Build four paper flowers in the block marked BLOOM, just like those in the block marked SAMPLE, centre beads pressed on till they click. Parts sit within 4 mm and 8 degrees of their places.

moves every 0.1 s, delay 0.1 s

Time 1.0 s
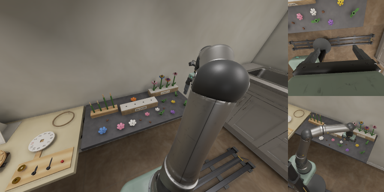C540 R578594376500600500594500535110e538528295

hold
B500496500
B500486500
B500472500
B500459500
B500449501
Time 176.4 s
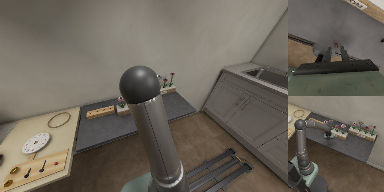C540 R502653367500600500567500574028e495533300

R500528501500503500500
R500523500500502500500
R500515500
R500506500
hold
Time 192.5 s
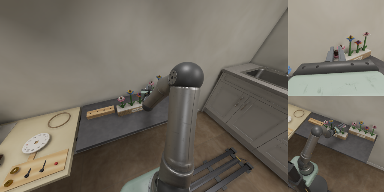C540 R508609420506497600600501494013e530537316

hold
hold
R501505500
R501501499
R500501499
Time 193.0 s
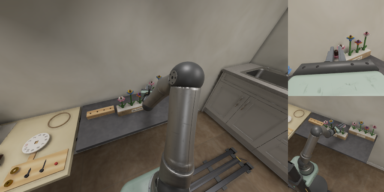C540 R509609420506499600600500494013e530536315

R500501500499500500513
hold
R500500500
hold
R500498500
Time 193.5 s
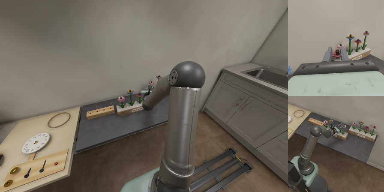C540 R509610419506501600600500494026e530536314

R500492498499500500500
R502487494497500500507
R508487483492500500500
R513491471486500501531
R516495461480500501500
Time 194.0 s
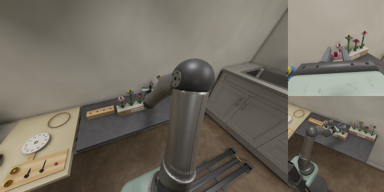C540 R511605414506510599600500494047e529531305

R518500456475500501531
R519502454473500502500
R520502453473500502508
R519502453474500501500
R518501454476500501500
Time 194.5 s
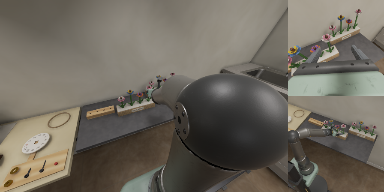C540 R521604389505553585600500494100e520523268

R514500464483500501500
R510500476490500501500
R506500489495500500500
R502500497498500500500
hold
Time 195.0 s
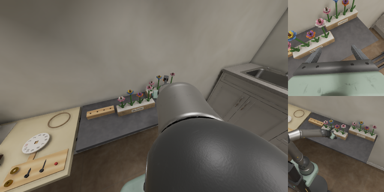C540 R526604375504571571600500494100e510525253

hold
hold
R498506511502495501500
R496512520504491502474e532494524
R496514520504490502500e530496524
R495509514504492502500e523498519
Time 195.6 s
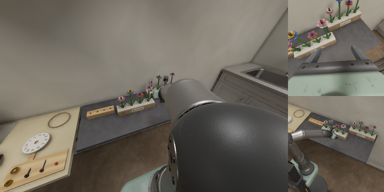C540 R525607379498569572600502501096e517523258

R496507512504492502500e516499517
R497507512504492501500
R497507512505492501500
R496506513505492501471
R493510520508487503500
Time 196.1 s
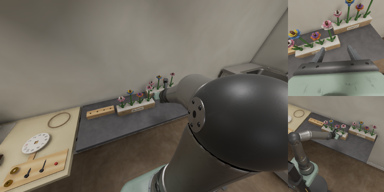C540 R523612387484563576599504517074e525523268

R489514530513480504469
R488517537517478504500
R487517537517479505500
R488514531514483504500
R491511522509489503500
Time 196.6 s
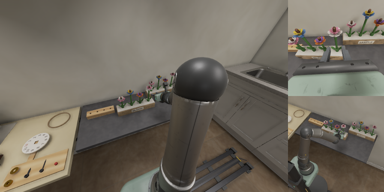C540 R517619403454542578587503549036e527528298

R493506511505495501500
hold
R499500500
hold
hold
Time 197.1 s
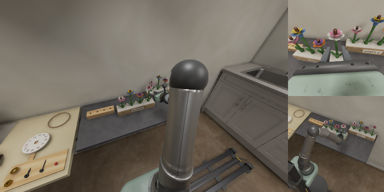C540 R515622409446534577582500558036e528533309

R494503508500499501496
R488507516500499501491
R486509519500500500500
R487507516
R490506513
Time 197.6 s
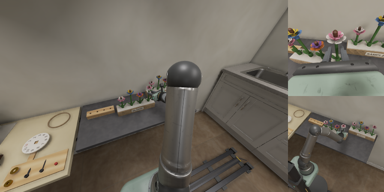C540 R510625416445534576581500558027e527535314

R493504510
R496502505
R499501502500500500497
R500500500500500500497
R500500500500500500493
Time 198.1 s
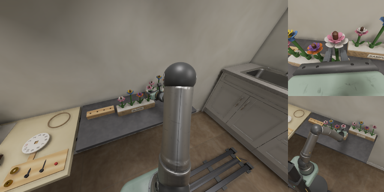C540 R507627419445534576581500558024e526538318

hold
R500500500500500500493
hold
hold
hold
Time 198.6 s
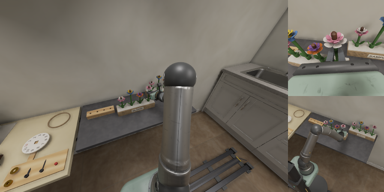C540 R507627419445534576581500558011e526538318

R499500501
hold
hold
hold
R500500500500500500519
hold
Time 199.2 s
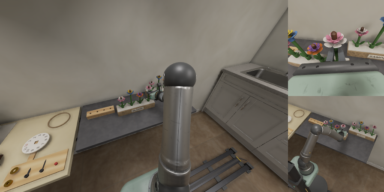C540 R507627420445534576581500558013e526538318

hold
hold
R504500495
R511500485
R518498476
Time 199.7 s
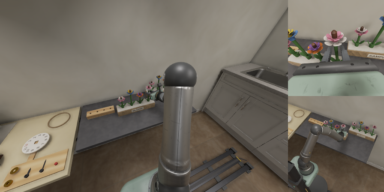C540 R508627418445534576581500558030e526537317

R521498470
R523492468500500500517
R524483466
R525476466500500500528
R524473467
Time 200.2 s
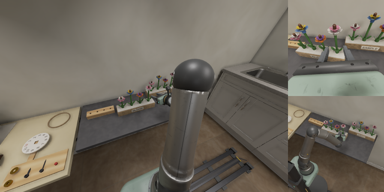C540 R521621401446534577582500558059e529531306

R520477473
R515483480
R508490489
R503495495
hold
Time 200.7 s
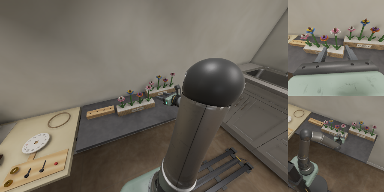C540 R529612389446534577582500558060e530526290

hold
hold
hold
hold
hold
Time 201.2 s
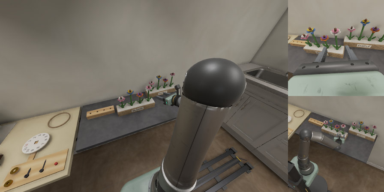C540 R529612389446534577581500558060e530526290

hold
hold
hold
hold
hold
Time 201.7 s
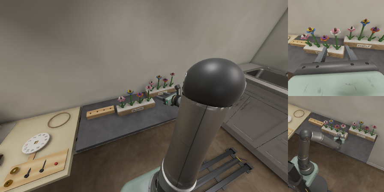C540 R529612389446534577581500558060e530526290

done
